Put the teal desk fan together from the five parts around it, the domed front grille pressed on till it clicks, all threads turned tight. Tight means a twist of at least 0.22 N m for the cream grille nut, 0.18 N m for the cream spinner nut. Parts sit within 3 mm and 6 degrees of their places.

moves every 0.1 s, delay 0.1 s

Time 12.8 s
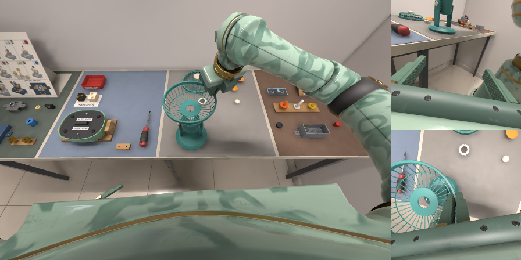C561 R512598338486595529590500543005e586567305 L435658260580508560560503420110e407595186

R500519502
R500521501
R500520500
R500515499
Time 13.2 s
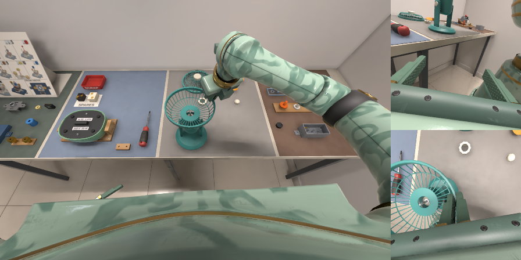C561 R512608338485594529590502543005e587574301 L435658260580508560560503420110e406595186

R500510499
R500511500
R500512500
R500510500
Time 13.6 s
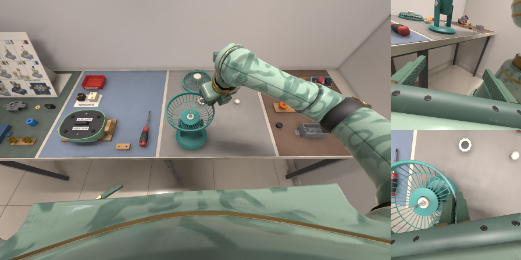C561 R512612338485594529590502543005e587577300 L435658260580508560560503420110e406595186

R500506500
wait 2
R500500500
hold
R500500500500500500519
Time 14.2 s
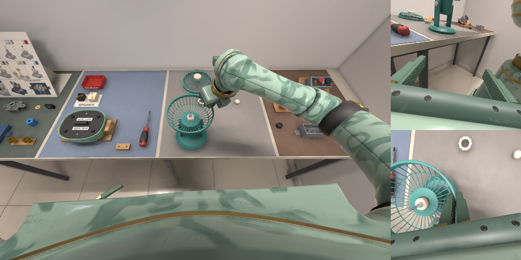C561 R512614339485594529590502543005e587578299 L435658260580508560560503420110e406595186

hold
hold
hold
R500499499
hold
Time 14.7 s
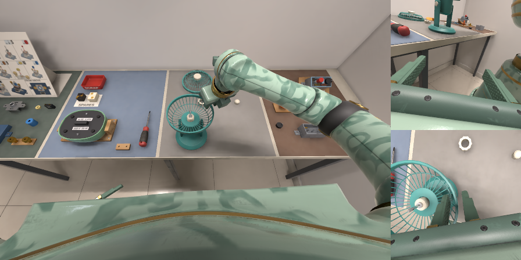C561 R512614338485594529590502543024e586578299 L435658260580508560560503420110e406595186

hold
hold
R500491500e498497502
R500481500e498492505
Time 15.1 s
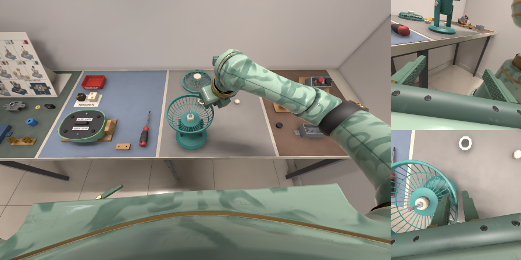C561 R512613339485594529590501543024e586578299 L435658260580508560560503420110e406595186

R500473499
R500470499
R500474500
R500481500
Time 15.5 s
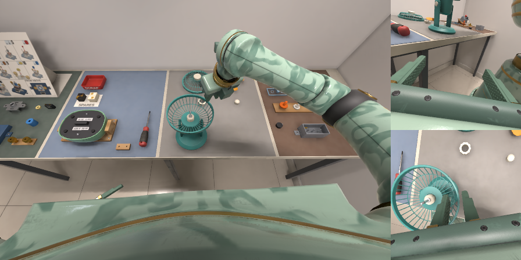C561 R512601338485594529590502543024e586571303 L435658260580508560560504420110e407596186

R500490500
hold
R500499500
hold
B500499501
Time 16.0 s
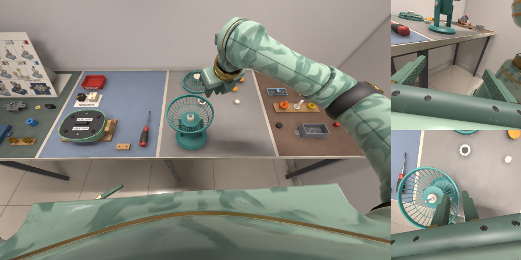C561 R511598339485594529590502543024e586568304 L435658260580508560560503420110e407596186

B503495508
B509487522
B515478538
L502499501500500500500 B520471552
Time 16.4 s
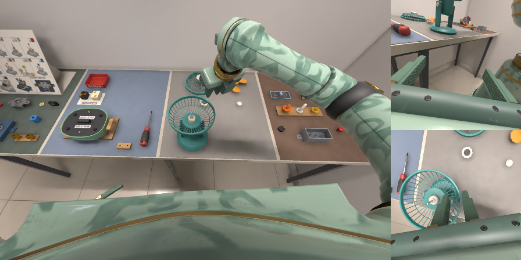C561 R512598339485594529590501543024e587569305 L435658260580508560560503420110e407596187

B523466560
L500500500 B526462566
B526462567
B526463566
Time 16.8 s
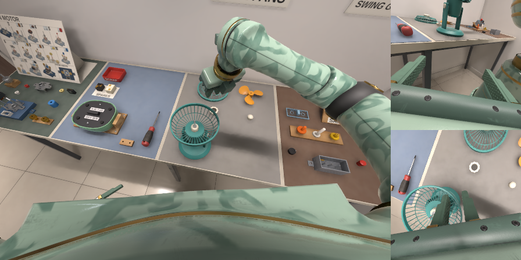C561 R511598339485594529590502543024e586568305 L435658260580508560560504420110e406596187

B523467557
B518473547
B513481534
B507490518
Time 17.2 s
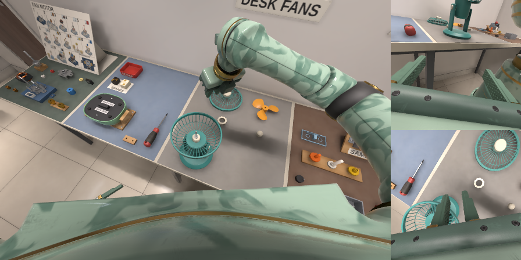C561 R511598338485594529590502543024e586568304 L435658260580508560560504420110e406596186

hold
hold
hold
hold
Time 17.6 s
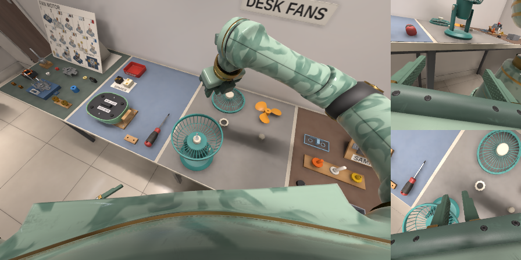C561 R512598339485594529590501543024e587568305 L435658260580508560560504420110e407596187

hold
hold
hold
R506511502499498499500
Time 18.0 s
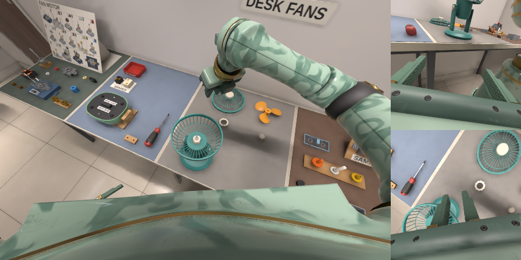C561 R512598339485594529590502543024e586569304 L435658260580508560560504420110e407596187

R513523505497495497500
R519533507495492496500
R522540508493489495514
R522543507493488494500
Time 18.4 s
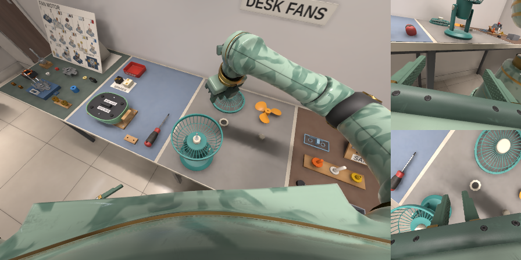C561 R519612341487597520585500553038e589575300 L435658260580508560560504420110e406596186

R522544507493488494516
R521545507493488494500
R519545506493488494512
R516543505494489494500
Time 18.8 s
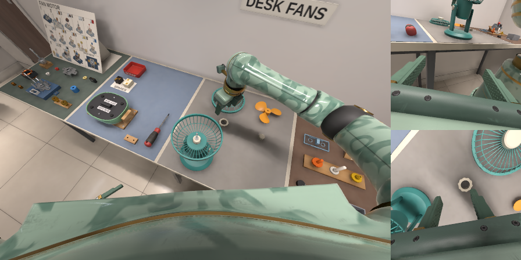C561 R528633344494600507573500568066e588581296 L435658260580508560560504420110e406596186

R512538503495490495500
R507530502497493496500
R503521501498496498500
R501511500499498499500
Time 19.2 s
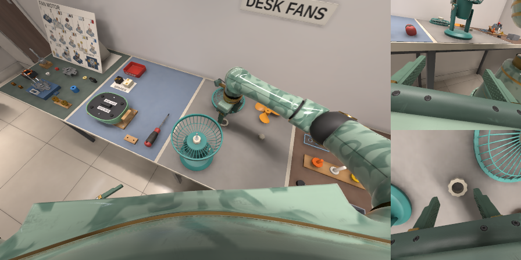C561 R532647346500600500565500576066e584585295 L435658260580508560560504420110e407596186

hold
hold
hold
hold
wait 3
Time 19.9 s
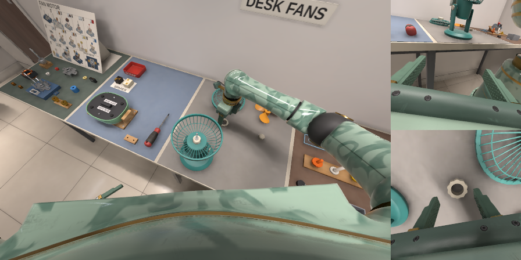C561 R532647346500600500565500576066e583585295 L435658260580508560560504420110e407596186

R501507501
R502516501
R502521501
R501521501
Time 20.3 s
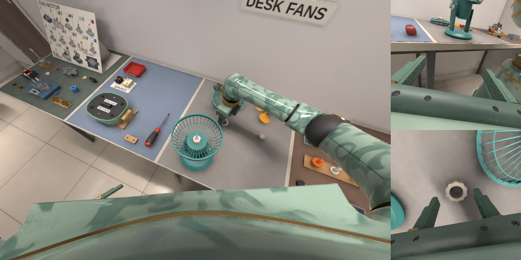C561 R533653346500600500565500576066e582587294 L435658260580508560560504420110e407596186

R500517500
R500511500
R500505500
hold
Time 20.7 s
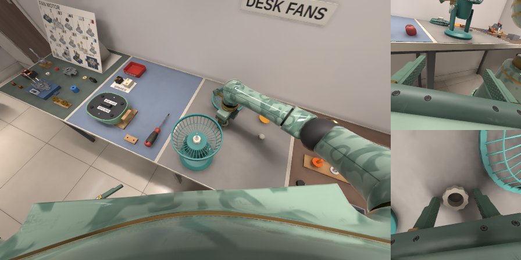C561 R533659346500600500565500576066e580589294 L435658260580508560560504420110e407596186

hold
R500500499500500500460
R500500499500500500460
R500500500500500500460
R501499500500500500490
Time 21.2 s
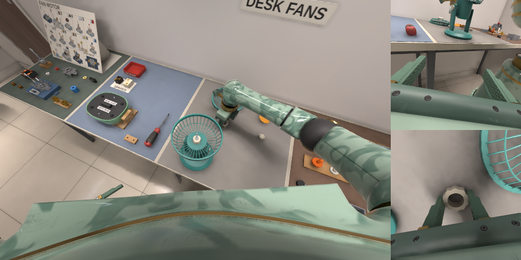C561 R533659346500600500565500576043e580589294 L435658260580508560560504420110e407596186

R500499500500500500490
R500500500500500500490
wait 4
R500485499500498500500
R499470498500496500500
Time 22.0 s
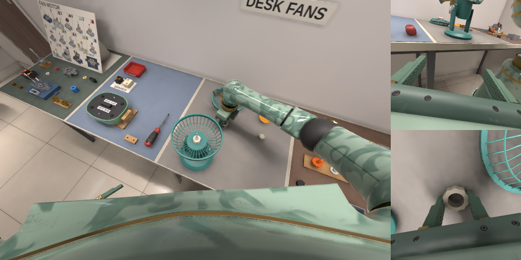C561 R533658346500600500564500576043e581588294 L435658260580508560560504420110e407596186

R497458497500494500500e511489505
R495451494500493500500
R493448490499492500500
R490448487499491500500
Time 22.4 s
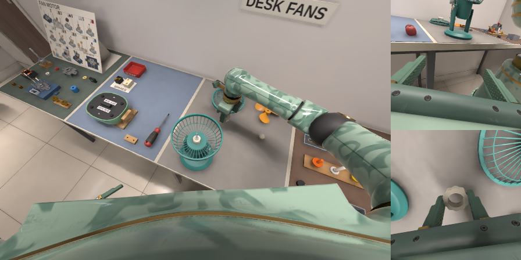C561 R531639344500600501557499582043e586582297 L435658260580508560560504420110e406596186

R487450484499491500500
R483452480499492500500
R480455476499492499500
R478459472499491499500
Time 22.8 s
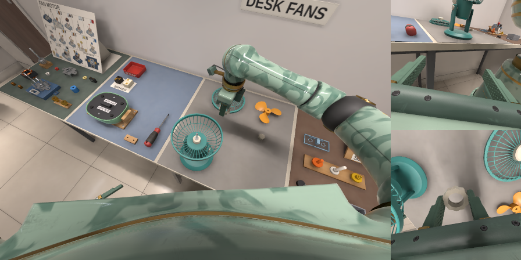C561 R525617336500600501546499589043e587571303 L435658260580508560560504420110e406596186

R475463469499491500500
R473467466499492500500
R470473463499492500500
R468481462499492500500
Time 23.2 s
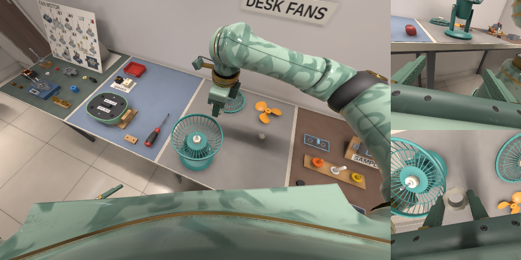C561 R513602323500600501534499594043e582560309 L435658260580508560560504420110e406596186

R469491462499492500500e472494509
R472502466500493500500
R481511477500495500500
R490515488499497501500
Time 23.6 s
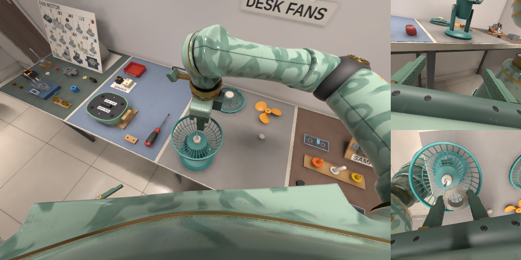C561 R501600307501600501523499597043e571560312 L435658260580508560560504420110e407596187

R497510495
hold
hold
hold
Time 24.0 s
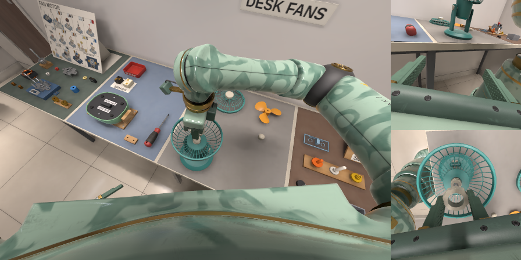C561 R499604305500600500522500598043e570563311 L435658260580508560560504420110e407596187

R499507501501500499500
R499515501
R499521500
R500524500
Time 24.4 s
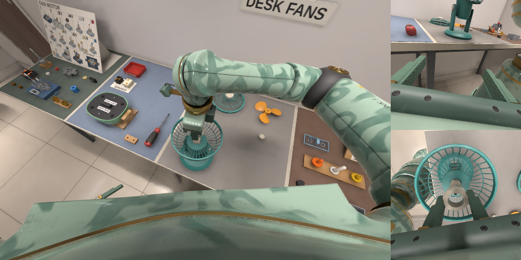C561 R499610306501600500522500598043e570567310 L435658260580508560560504420110e407596187

R500522500
R500517500
R500512500
R501509500
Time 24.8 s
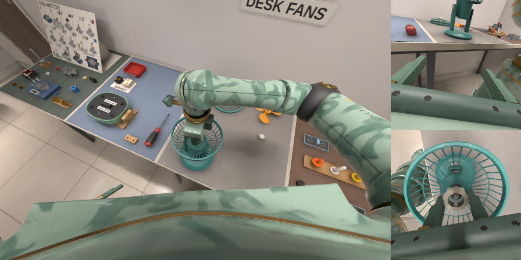C561 R499617306501600500521499598043e570574307 L435658260580508560560504420110e407596187

R501507500
R500505500e500509496
R500503501e500507497
hold
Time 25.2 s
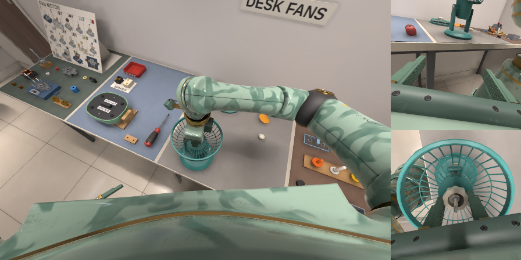C561 R499619306500600500522500598043e570576305 L435658260580508560560504420110e406596187

hold
R500502501501522500500
R500503501501544500500
R500503501501551500500e501492504
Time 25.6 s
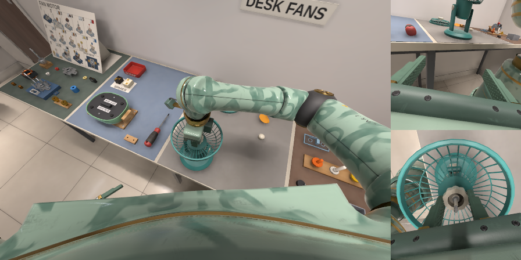C561 R499620306500600500543500590043e570574307 L435658260580508560560504420110e406596187

R500503500501552500500
R500503500501552500500
R500503500500552500500e500492503
R500503500500552500500
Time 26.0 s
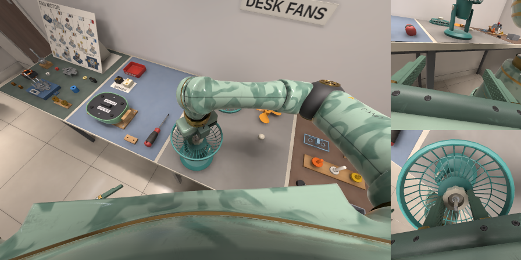C561 R499620306500600500597500524043e571570309 L435658260580508560560504420110e406596187

R499503500500552500500
R499503500500552500500e499492504
R499503500500552500500
R499503500500552500500
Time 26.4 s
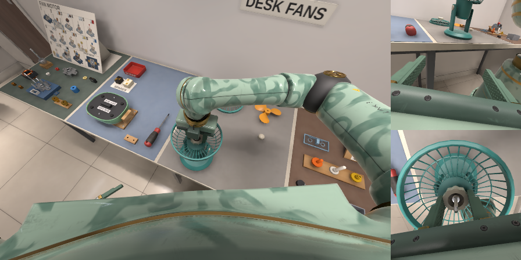C561 R499620306500600500590500457043e571565311 L435658260580508560560504420110e406596187

R499503500501553500500e500494502
R499503500501552500500
R499503500500552501500
R499503500501553501500
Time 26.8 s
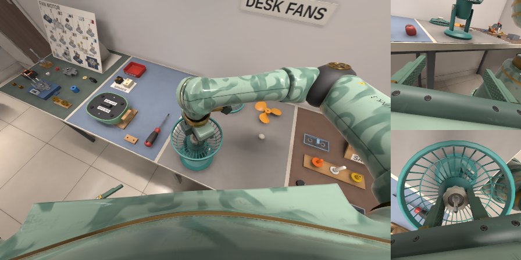C561 R499620306501600500532500405043e571561312 L435658260580508560560504420110e406596187

R499503500501553500500e499492503
R499503500501552500500
R499503501501552500500
R499503501501552500500e499494502
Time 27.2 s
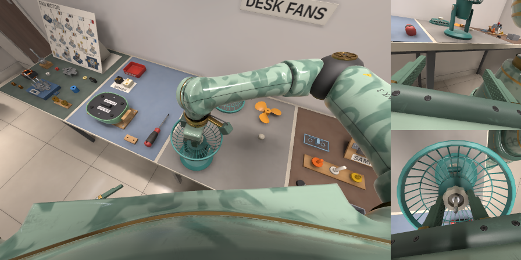C561 R499620306501600500455500411043e570556313 L435658260580508560560504420110e406596187

R499503501501552500500
R499503501501553500500
R499503501501553500500
R499503501501553500500e498494501
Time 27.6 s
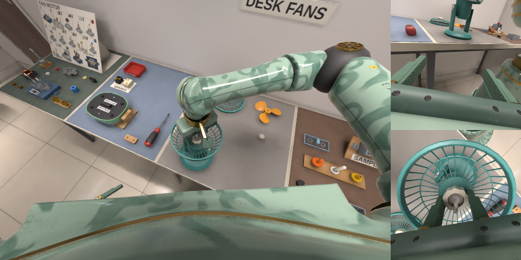C561 R499620306500600500402500479043e569552314 L435658260580508560560504420110e406596187

R499503501501549500500
R499503501501530500500
hold
R499502501500502500500
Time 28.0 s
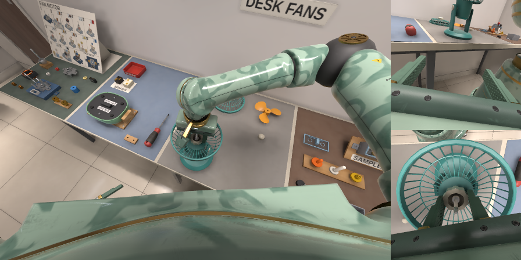C561 R499620306500600500403500524043e569550315 L435658260580508560560504420110e406596187

hold
hold
R500501500
R500500500500500500514
hold
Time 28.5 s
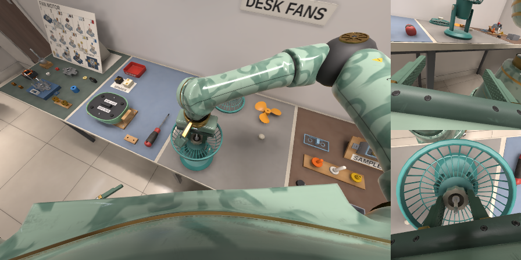C561 R499620306500600500403500525048e569550315 L435658260580508560560504420110e407596187

hold
hold
R500500500500496500500
R500500500500477500500
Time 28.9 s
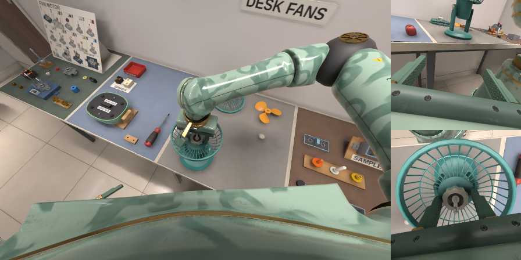C561 R499620306501600500403500523057e569550315 L435658260580508560560504420110e407596187

R500499500500457500500
R500499500500448500500e503512498
R500500500500445500500
R500500500500445500500
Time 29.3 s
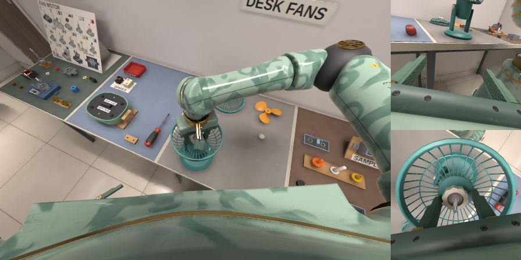C561 R499620306500600500413500451057e570554314 L435658260580508560560504420110e406596186

R500500500500446500500
R500500499500446500500
R500500500500445500500e501512496
R500500500500445500500
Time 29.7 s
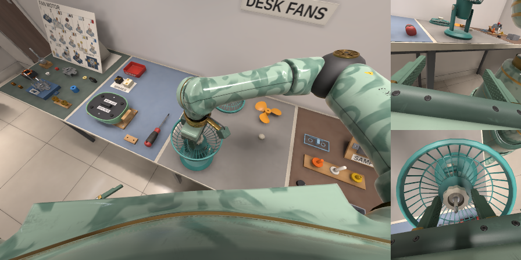C561 R499620306500600500478500402057e571559312 L435658260580508560560504420110e407596186

R500500500501446500500
R500500500501446500500e500511497
R501500499500446499500
R501499500500446499500e500512496
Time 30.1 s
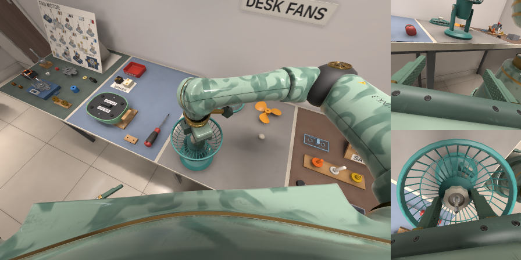C561 R499620306500600500558500418057e571563311 L435658260580508560560504420110e407596186

R500499500500446500500
R500500500500446500500
R500500500500445500500
R500500500500446500500
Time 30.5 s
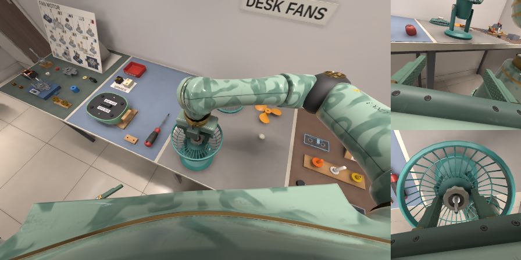C561 R499620306500600500599500488057e571568309 L435658260580508560560504420110e407596186

R500500500501446500500e499513494
R500500499500445500500
R500500499500445500500
R500500500500446500500e498513494
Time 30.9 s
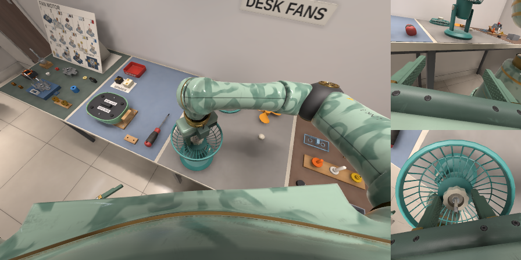C561 R499620306500600500575500566057e571573307 L435658260580508560560504420110e407596187

R500500500500446500500
R500500500500446500500
R500500500500446500500e497512494
R500500500500446500500
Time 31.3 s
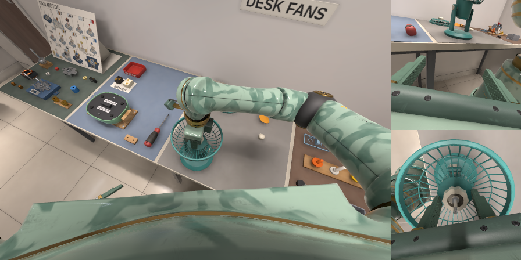C561 R499620306500600500502500600057e570578304 L435658260580508560560504420110e407596186

R500500500501450500500
R500500500501469500500
R500500499500490500500
hold
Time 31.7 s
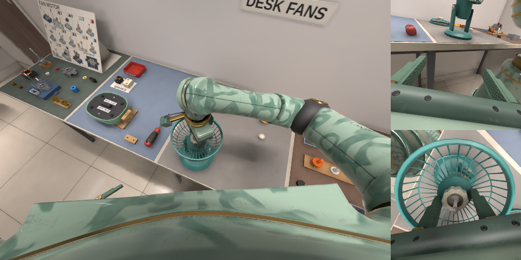C561 R499620306500600501455499589057e569581303 L435658260580508560560504420110e406596186

R500499500500500500500
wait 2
R501500499
R501500499500500500460
R500500499500500500460
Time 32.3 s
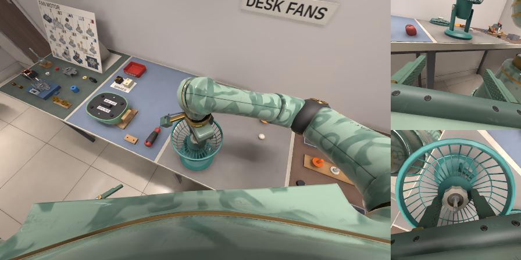C561 R499620306500600501455499589045e570581303 L435658260580508560560504420110e407596186

R500500500500500500460
R500500500500500500490
R500500500500504500490e499502498
R500501500500523500490e500498501
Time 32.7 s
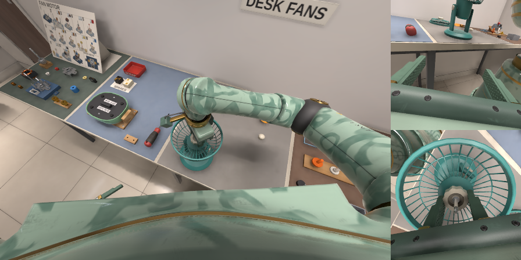C561 R499620306500600501457499590042e570581302 L435658260580508560560504420110e407596186

R500502500500544500500
R500502500500552500500
R500503500500554500500e502491505
R500503500500555500500
